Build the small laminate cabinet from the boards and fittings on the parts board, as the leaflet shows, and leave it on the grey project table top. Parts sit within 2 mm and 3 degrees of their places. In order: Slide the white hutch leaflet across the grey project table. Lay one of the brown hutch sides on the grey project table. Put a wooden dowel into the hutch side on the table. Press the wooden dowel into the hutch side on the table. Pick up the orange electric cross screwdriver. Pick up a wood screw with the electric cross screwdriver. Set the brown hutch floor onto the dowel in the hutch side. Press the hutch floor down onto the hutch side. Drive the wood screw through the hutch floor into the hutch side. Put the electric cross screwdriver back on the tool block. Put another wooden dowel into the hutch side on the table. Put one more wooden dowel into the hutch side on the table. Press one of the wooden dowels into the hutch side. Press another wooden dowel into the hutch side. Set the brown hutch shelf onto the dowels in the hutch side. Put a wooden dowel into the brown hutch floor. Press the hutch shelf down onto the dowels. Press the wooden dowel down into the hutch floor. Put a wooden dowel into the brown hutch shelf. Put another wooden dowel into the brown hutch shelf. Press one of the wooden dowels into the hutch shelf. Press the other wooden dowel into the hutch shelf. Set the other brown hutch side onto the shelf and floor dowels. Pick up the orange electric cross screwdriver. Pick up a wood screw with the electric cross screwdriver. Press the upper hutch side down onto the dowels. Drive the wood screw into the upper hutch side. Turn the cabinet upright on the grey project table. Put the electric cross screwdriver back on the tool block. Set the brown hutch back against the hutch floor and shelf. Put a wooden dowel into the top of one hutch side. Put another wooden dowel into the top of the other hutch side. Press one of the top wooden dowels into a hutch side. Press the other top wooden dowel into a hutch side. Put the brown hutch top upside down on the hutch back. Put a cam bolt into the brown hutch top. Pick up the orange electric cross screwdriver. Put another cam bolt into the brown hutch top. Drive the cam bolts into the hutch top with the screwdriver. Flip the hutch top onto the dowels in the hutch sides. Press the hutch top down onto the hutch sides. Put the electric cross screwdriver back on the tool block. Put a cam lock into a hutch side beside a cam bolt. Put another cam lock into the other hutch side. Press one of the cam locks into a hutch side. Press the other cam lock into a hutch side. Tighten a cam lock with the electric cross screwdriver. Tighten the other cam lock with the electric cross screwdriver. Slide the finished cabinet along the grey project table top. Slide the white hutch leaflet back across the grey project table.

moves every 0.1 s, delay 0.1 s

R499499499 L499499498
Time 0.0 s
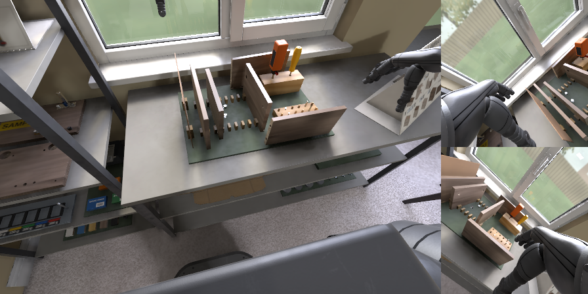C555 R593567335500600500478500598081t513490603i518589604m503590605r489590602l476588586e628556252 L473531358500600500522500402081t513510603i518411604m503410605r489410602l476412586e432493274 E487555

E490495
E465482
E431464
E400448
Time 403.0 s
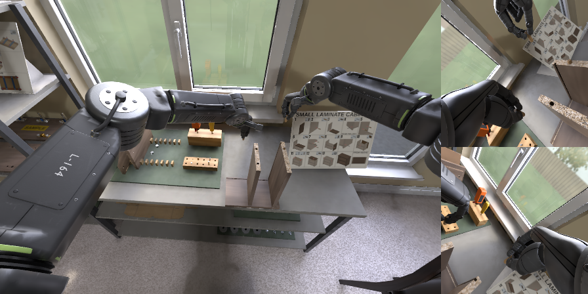C547 R563605386500600500473500596000t513534604i520547605m505546604r492535548l482535544e596550294 L526620376500600500459499409000t513467604i520454605m505453605r491465549l482466545e457551314 E504547

L524496480i500502500
L513501488
L504505494t499499500i500501500m500502500e503511500
L500506497t500498499i499501499m500501500r500500501l500500501e500513499
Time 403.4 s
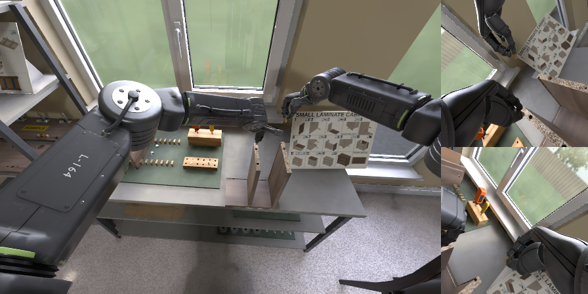C547 R563605386500600500473500596000t513534604i520547605m505546604r492535548l482535544e596550294 L536618369500600500460500409000t513466604i520454605m505453604r491465549l482466544e463550313 E504547

Le499512500
L498502499t500499499r500501502l500500502
Lm500501500r500501502
Lt500497499i500501500
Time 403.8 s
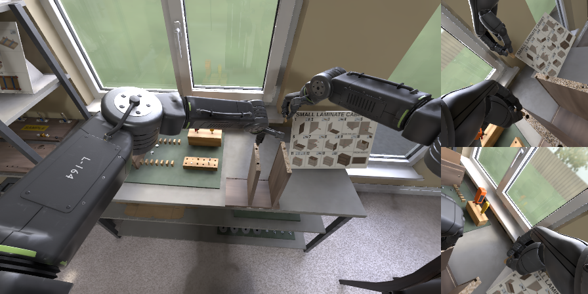C547 R563605386500600500473500596000t513534604i520547605m505546604r492535548l482535544e596550294 L536620369500600499459499409001t513467604i519454605m505453605r491465550l482466545e462552313 E504547

L499499499t500496499m500502499
Lr500500499
Li500502499r500499499l500500499
hold
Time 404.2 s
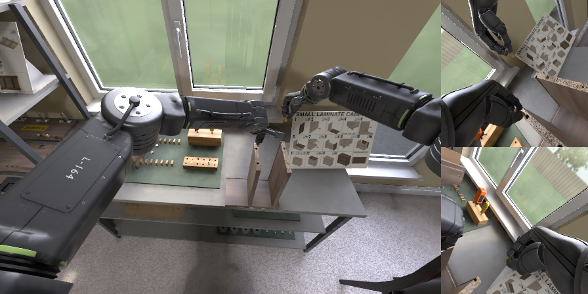C547 R563605386500600500473500596000t513534604i520547605m505546604r492535548l482535544e596550294 L536620369500600500459499409000t513466604i520454605m505453605r492466551l482466546e462552313 E504547

Lr500500499
Lr500500499
L498499498
hold
L497499499
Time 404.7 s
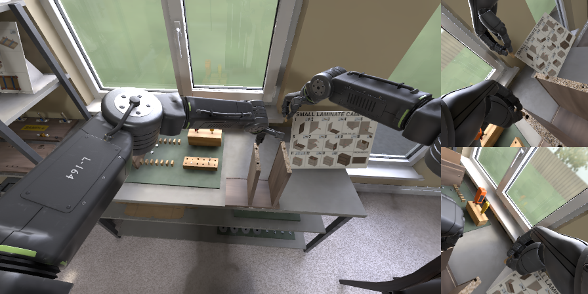C547 R563605386500600500473500596000t513534604i520547605m505546604r492535548l482535544e596550294 L536620369500600500459499409000t513466604i520455605m505453604r492465550l482466545e462552313 E504547

L498499499
hold
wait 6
L498502498
L498506498i500500501m500503499
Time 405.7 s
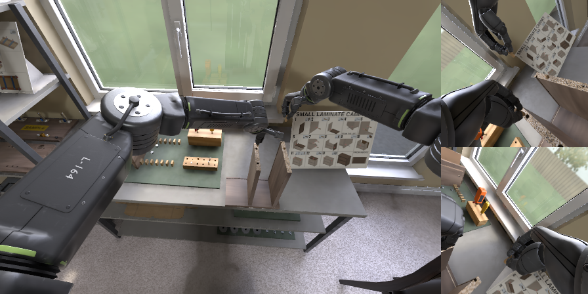C547 R563605386500600500473500596000t513534604i520547605m505546604r492535548l482535544e596550294 L536620369500600500459499409000t513466604i520455605m505453604r492465550l482466545e462552313 E504547

L498509498
L498509498t500496499i499502500m500502500
L498507498t500497499m500501500
L498505499r500500501
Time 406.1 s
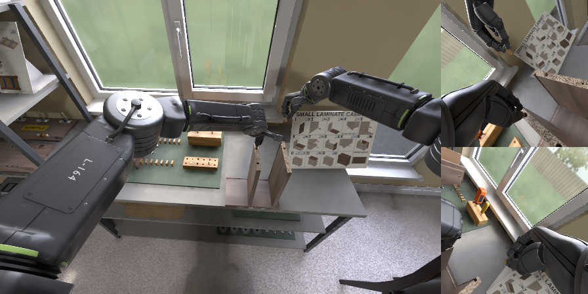C547 R563605386500600500473500596000t513534604i520547605m505546604r492535548l482535544e596550294 L536623369500600500459499409000t513466604i520454606m505453605r492465550l482466545e462554313 E504547

L498503500t500498499l501500501
L498503500
L499503500t500499500r500500501
L499503499i500501499r500501502l500501501
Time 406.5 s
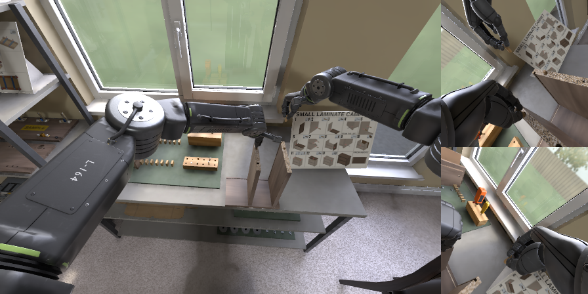C547 R563605386500600500473500596000t513534604i520547605m505546604r492535548l482535544e596550294 L536624369500600500459499409000t513466604i520454606m505453605r492465551l482466546e463555313 E504547

L499503499t500499500m501500500l500501502
L498502498t500499500
Li500499500r500500501
Lm500501500
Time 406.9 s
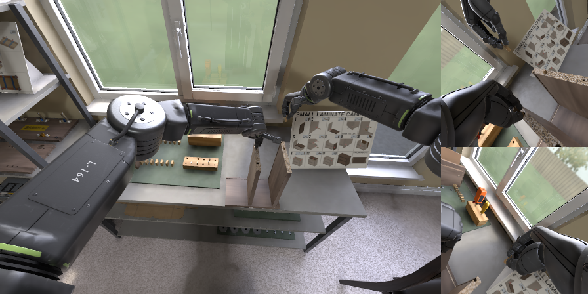C547 R563605386500600500473500596000t513534604i520547605m505546604r492535548l482535544e596550294 L536625369500600500459499409001t513468604i520455605m506452605r492466553l482467548e463556313 E504547

Lr500500501
Li500501500l500500501
hold
hold
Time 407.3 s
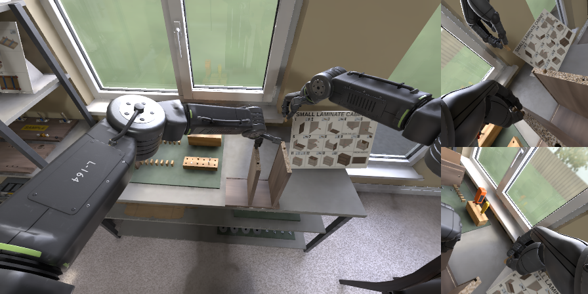C547 R563605386500600500473500596000t513534604i520547605m505546604r492535548l482535544e596550294 L536625369500600500459499409002t513468604i520454605m506452606r492466554l482467549e463556313 E504547

Lt500499500
Lt500499500i500499500m500499500
Lt500501500l500500499
Lt500502500i500498500m500498500
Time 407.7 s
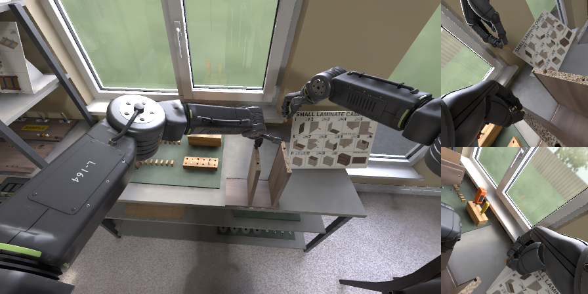C547 R563605386500600500473500596000t513534604i520547605m505546604r492535548l482535544e596550294 L536625369500600500459499409003t513468605i520453605m506452606r492466554l482467549e463556313 E504547

Lt500503500i500497500m500498500
Lt500503500i500496500m500497500
Lt500506500i500494500m500494500r500500501l500500501
Lm500496500
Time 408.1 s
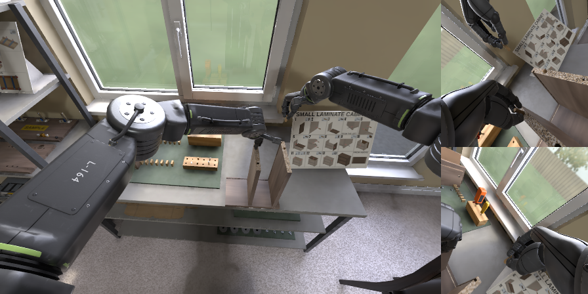C547 R563605386500600500473500596000t513534604i520547605m505546604r492535548l482535544e596549294 L536625369500600500459499409009t512471605i520450605m506449606r492466554l482467548e463556313 E504547

Lt500504500r500500501
Lr500500501l501500501
Li500499500
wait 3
L499489498
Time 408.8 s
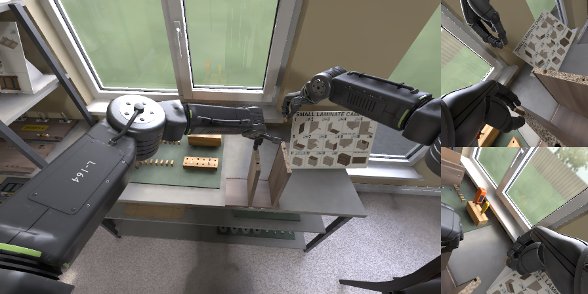C547 R563605386500600500473500596000t513534604i520547605m505546604r492535548l482535544e596550294 L536625369500600500459499409018t512476605i520445605m506446606r492466555l482467550e463556313 E504547

L498478498
L493467499
R496500495 L486463499e483478502
R485505481 L474460500e473473502
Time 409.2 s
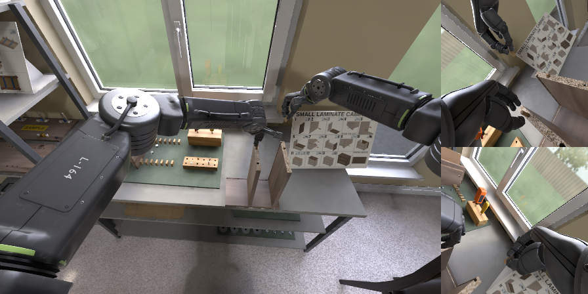C547 R563605386500600500473500596000t513534604i520547605m505546604r492535548l482535544e596550294 L535618369500600500459500409018t512476605i520445605m506446606r492466555l482467550e461553313 E504547

R472510465 L464458501e465471501
R462515452 L458456502e458472498
R457516447 L455455501500500500500e459474497
R456517445 L455454501e459476494
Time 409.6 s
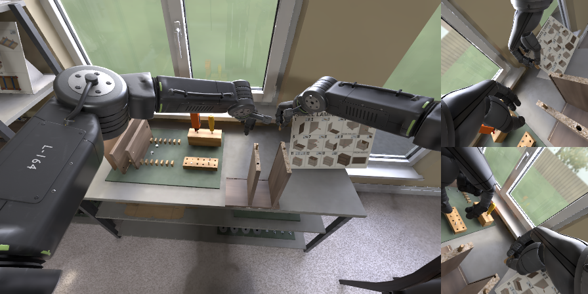C547 R554609375500600500473500596000t513534604i520547605m505546604r492535548l482535544e600548291 L524605370500600500459500409018t512476605i520445605m506446606r492466555l482467550e450543314 E504547

R457518446 L457457502e462478492
R459517449 L469470501
R463517453 L482483500
R473514465
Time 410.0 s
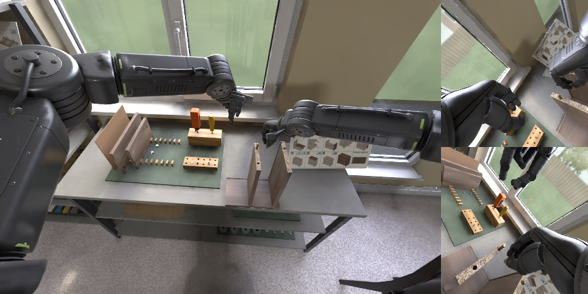C547 R541614359500600501473500596000t513534604i520547605m505546604r492535548l482535544e603548289 L512592371500600501459500409018t512476605i520445605m506446606r492466555l482467550e438535312 E504547

R483512478
R492510489 L500500499
R496509495 L500500499
R498506497
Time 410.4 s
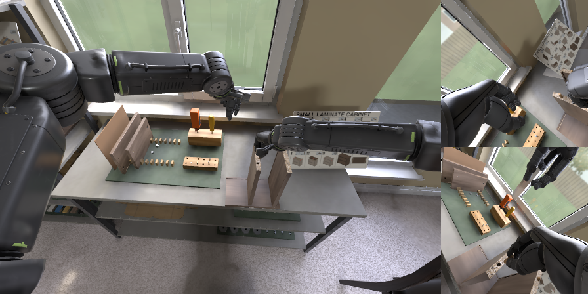C547 R535619352500600500473500596000t513534604i520547605m505546604r492535548l482535544e603551290 L511592371500600500459500409018t512476605i520445605m506446606r492466555l482467550e436535312 E504547

R499503499500499500500
hold
hold
hold
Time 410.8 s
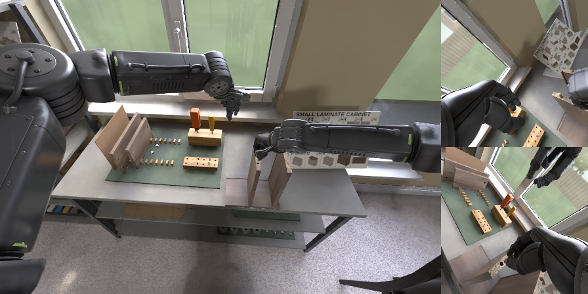C547 R535620351500600500472500596000t513534604i520547605m505546604r492535548l482535544e602552290 L511592371500600500459500409018t512476605i520445605m506446606r492466555l482467550e436535312 E504547

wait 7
R499502498
R499505498
R499508497
R500509497
R500507498
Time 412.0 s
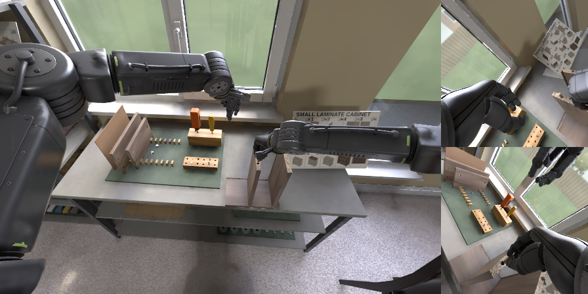C547 R535621351500600500472500596000t513534604i520547605m505546604r492535548l482535544e602553290 L511592371500600500459500409018t512476605i520445605m506446606r492466555l482467550e436535312 E504547

R500505500
R500503501
R500503501
R500502500
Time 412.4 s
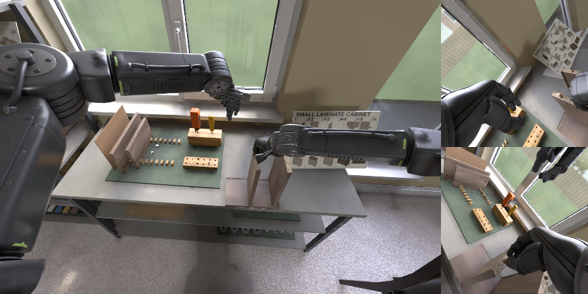C547 R535624351500600500472500596000t513534604i520547605m505546604r492535548l482535544e602554290 L511592371500600500459500409018t512476605i520445605m506446606r492466555l482467550e436535312 E504547

R499503499
hold
R499502498
hold
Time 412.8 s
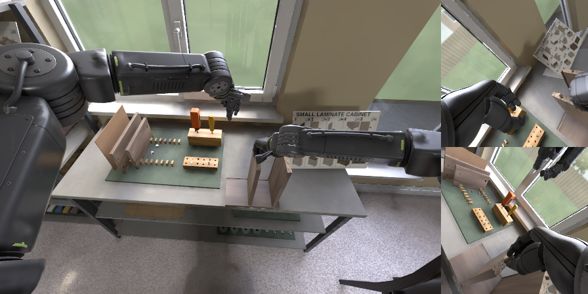C547 R535625352500600500472500596000t513533604i520547605m505545604r492535548l482535544e602555290 L511592371500600500459500409018t512476605i520445605m506446606r492466555l482467550e436535312 E504547

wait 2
Rt500504499i500498500
Rt500501500i500499500
Rt500499500i500501500m500501500
Rt500499500i500502500m500502500
Rt500498500i500503500m500503500
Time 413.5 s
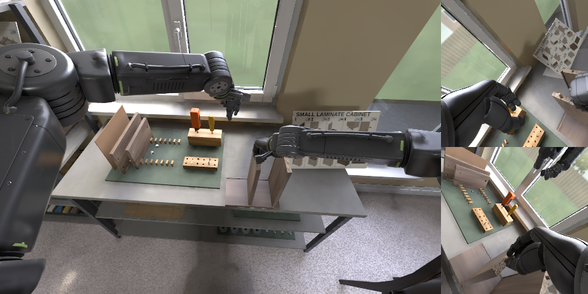C547 R535625352500600500472500596001t513532604i520547605m505546604r492535548l482535544e602555290 L511592371500600500459500409018t512476605i520445605m506446606r492466555l482467550e436535312 E504547

Rt500497500i500503500m500503500
Rt500494500i500505500m500506500r500500501l500500501
Rt500494500m500506501r500499504l500498502
Ri500503500l500499502
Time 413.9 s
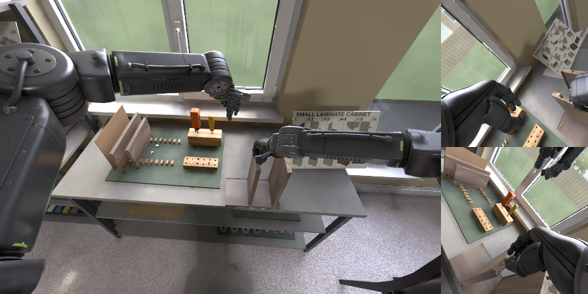C547 R535625351500600500472500596009t513529604i520551605m505550604r492535549l482535544e602555290 L511592371500600500459500409018t512476605i520445605m506446606r492466555l482467550e436535312 E504547

Rr500500503
Rr500500503l501498503
Rt500499500i500501500r500500502l501498503
Rr500500502
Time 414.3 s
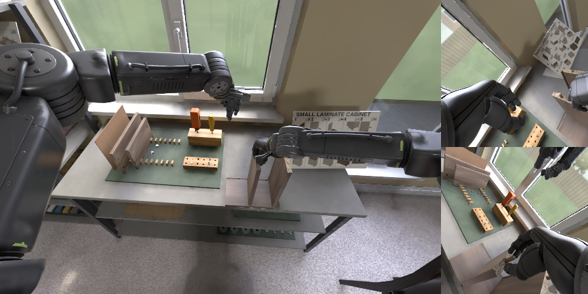C547 R535625351500600500472500596017t512525604i520554605m505554605r492534553l482533546e602555290 L511592371500600500459500409018t512476605i520445605m506446606r492466555l482467550e436535312 E504547

Rl500500501
hold
Rl500501501
hold
R499495499
R499487499
R500480499
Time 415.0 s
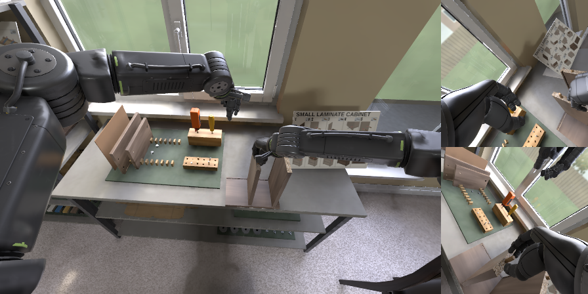C547 R535624351500600500472500596018t512524604i520555605m505554605r492534555l482533550e602555290 L511592371500600500459500409018t512476605i520445605m506446606r492466555l482467550e436535312 E504547

R500479498
R500482498e501488499
R499486499
R499490499
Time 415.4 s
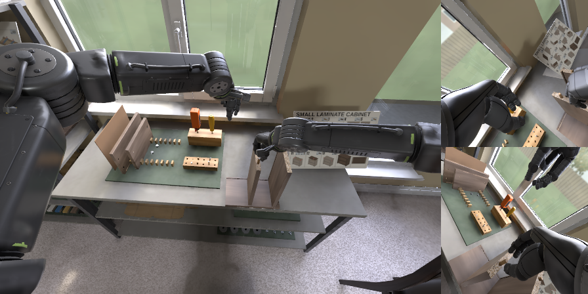C547 R535618351500600500472500596018t512524604i520555605m505554605r492534555l482533550e603552290 L511592371500600500459500409018t512476605i520445605m506446606r492466555l482467550e436535312 E504547

hold
hold
hold
R500499499
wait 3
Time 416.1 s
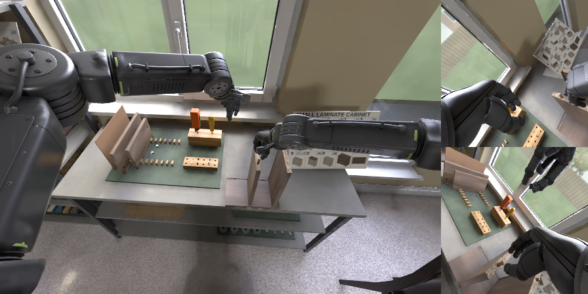C547 R535617352500600500472500596018t512524604i520555605m505554605r492534555l482533550e603550289 L511592371500600500459500409018t512476605i520445605m506446606r492466555l482467550e436535312 E504547

Ri500501501
Rt512504500i501510502m500505502r500500501
Rt533520493i502531499m500525504r500498512l500498504
Rt541535481i502548488m500551497r497519539l497506524
Rt529546468i501548479m499560484r493562540l489535537
Rt502547463i500532480m498547477r494587510l482564520
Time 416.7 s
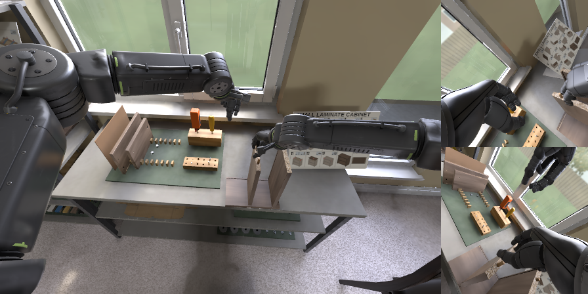C547 R535617352500600500472500596030t545541598i522586604m506581609r491534573l484532558e603550289 L511592371500600500459500409018t512476605i520445605m506446606r492466555l482467550e436535312 E504547

Ri500517486l487562496
Rt491513490i500504496m499506494r500522489l497536485
Rt499499502i498495506m499495504r500502498l501509494
Rt498488509i493468521m499462518r501483510l501496503
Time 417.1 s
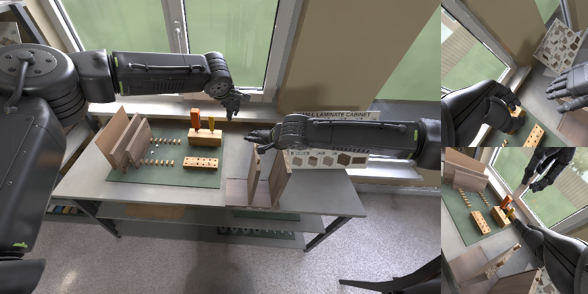C547 R535617352500600500472500596024t550586562i522618584m504627588r485617586l466599576e603550289 L511592371500600500459500409018t512476605i520445605m506446606r492466555l482467550e436535312 E504547

Rt491477511i492442522m500425504r503442509l504468513
Rt481467507i496434512m502423473r506423480l511440497
Rt473463496i499460501m503452458r505442459l513443472
Rt480475494m502485470r503477465l504467467
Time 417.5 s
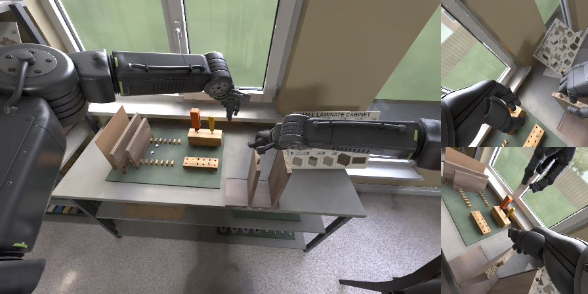C547 R535617352500600500472500596000t539565574i514560608m503552593r488556595l477565586e603550289 L511592371500600500459500409018t512476605i520445605m506446606r492466555l482467550e436535312 E504547

Rt489486496i500496499
Rt495495498i500497499r500499494l503500494
R499500499501500500500t497498499m500500499r500500495l501500496
R500501498505496502500t498498499i500497499l501501497
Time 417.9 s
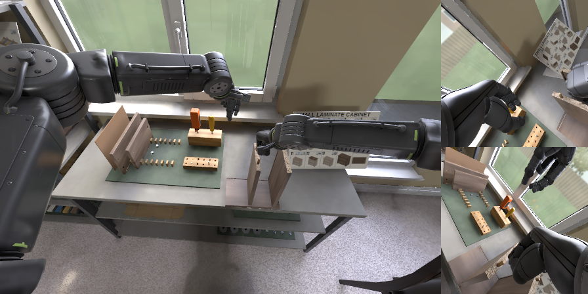C547 R535617352500600500472500596000t520539569i514544606m505537563r491533559l481532553e603550289 L511592371500600500459500409018t512476605i520445605m506446606r492466555l482467550e436535312 E504547

R501503498510491504500
R502504497513488505500l500500499
R502503497513488504500i500499500
R501503497510491503500
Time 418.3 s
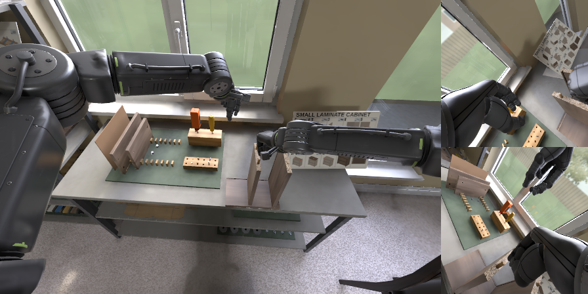C547 R536618352496600508465491593000t518537568i514541605m505537563r491534555l481533550e606553287 L511592371500600500459500409018t512476605i520445605m506446606r492466555l482467550e437535312 E504547

R500502498507494503500
R499501499504496502500
hold
hold
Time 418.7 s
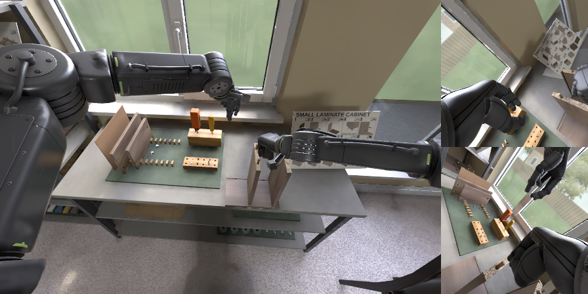C547 R536618352492598517458481589000t518537568i514541605m505537563r491534555l481532550e609556284 L511592371500600500459500409018t512476605i520445605m506446606r492466555l482467550e436535312 E504547

hold
R499504499501499501500
R499508500
R499511500
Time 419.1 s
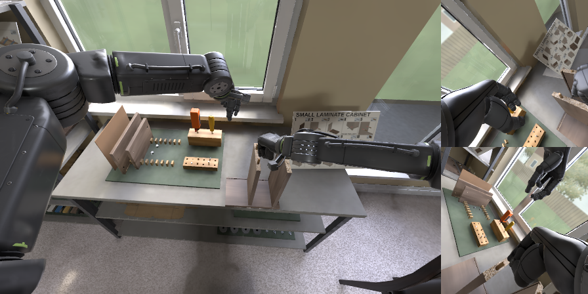C547 R536619352491598518457480588000t518537568i514540605m505537563r491534555l481532550e609556283 L511592371500600500459500409018t512476605i520445605m506446606r492466555l482467550e436535312 E504547

R499512500501500500500
R499512499
R500511499
R500512499
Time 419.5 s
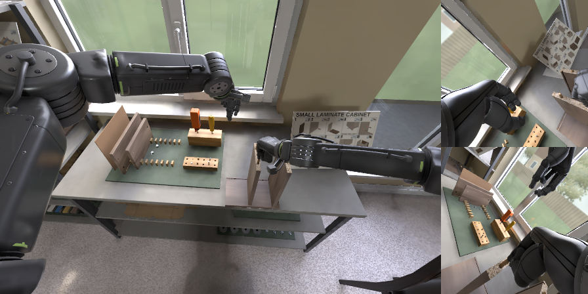C547 R535623352490598519457479588000t518537568i514540605m505537563r491534555l481532550e609559284 L511592371500600500459500409018t512476605i520445605m506446606r492466555l482467550e436535312 E504547

R500514499
R500516499
R500518499
R500520499e496508503
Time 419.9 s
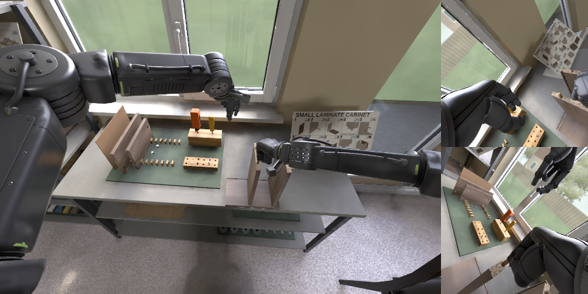C547 R536625353490597520457478587000t518537568i515539604m505537563r491534555l481532550e609561284 L511592371500600500459500409018t512476605i520445605m506446606r492466555l482467550e437535313 E504547

R500522499
R501524499i500502501
R501526499
Ri499504501
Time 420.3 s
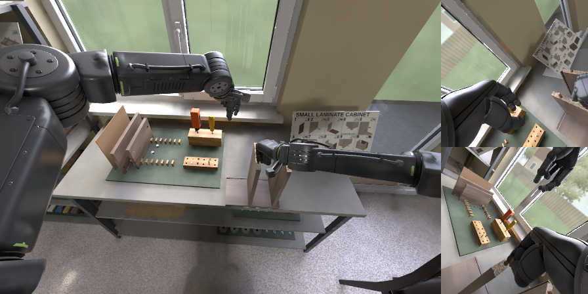C547 R535627354490597521457477587000t518537568i515538604m505537563r491534555l481532550e608562286 L511592372500600500459500409018t512476605i520445605m506446606r492466555l482467550e437535313 E504547

hold
hold
hold
R500501502500500500500 L500501502
hold
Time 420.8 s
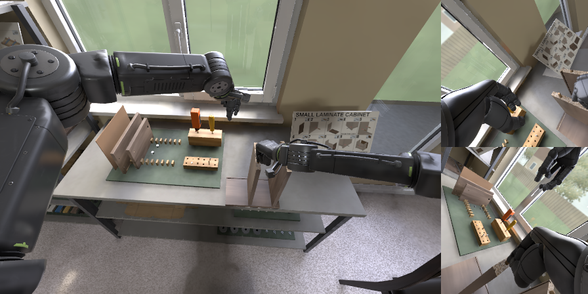C547 R535627354490597520457477587000t518537568i515537604m505537563r491534555l481532550e608562286 L511592372500600500459500409018t512476605i520445605m506446606r492466555l482467550e437535314 E504547

Ri499505502
hold
Ri499506502
Ri499504501
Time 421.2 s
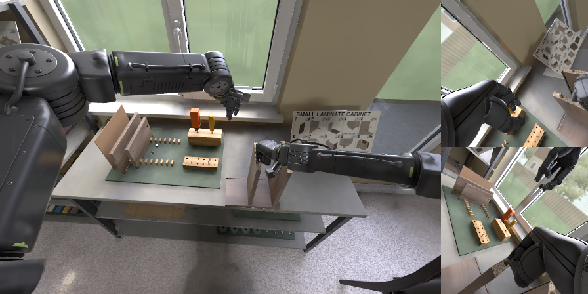C548 R535628353490597520457477587000t518537567i514542605m505537563r491534555l481532550e608562284 L511592371500600500459500409018t512476605i520445605m506446606r492466555l482467550e436535311 E504547

R500493496i500499500
R500480496499500499500i500497499
R501470501
R501473516
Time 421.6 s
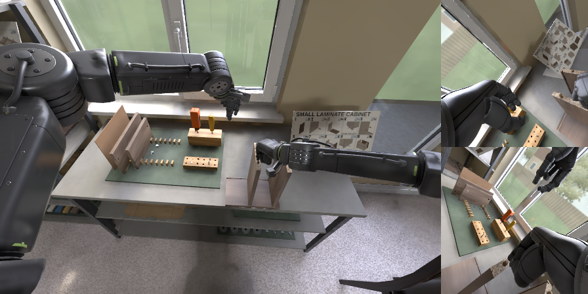C547 R535624353490597520457477587000t518537567i514541605m505537563r491534555l481532550e608561284 L511592371500600500459500409018t512476605i520445605m506446606r492466555l482467550e436535312 E504547

R502483530499500499500e485480516
R501493537499501499500
R501496536
R501498528
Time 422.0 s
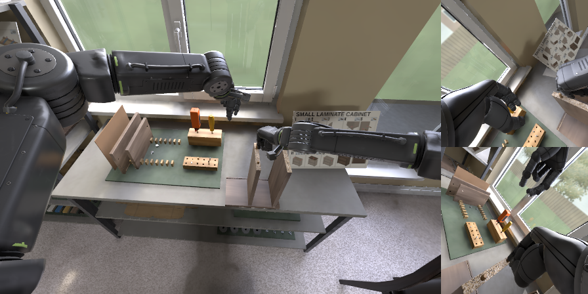C547 R536619362491598519457479588000t518537567i514541605m505537563r491534555l481532550e605555287 L511592371500600500459500409018t512476605i520445605m506446606r492466555l482467550e436535312 E504547

R501498519
R501498510
R500499504500500500500
hold
